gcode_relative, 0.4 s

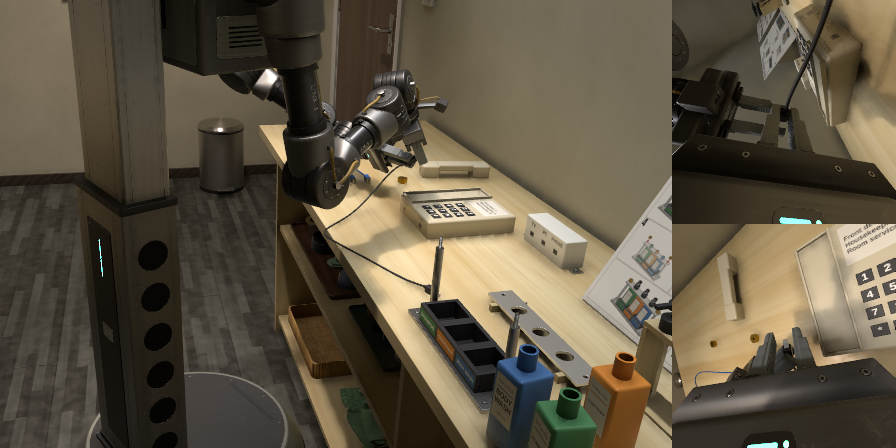R 525 -185 128, 57 6 -82, -45 -81 -37, 24. L 508 -164 112, 5 -100 0, 60 3 -80, 13. Base. Camera -656 -1218 615, 61 68 -40, 76 -65 5

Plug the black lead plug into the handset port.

T1 G91 G1 X-3.4 Y-3.1 Z15.6
T2 G91 G1 X0.0 Y0.0 Z0.0 A0.0 B0.0 C0.0 S0.0
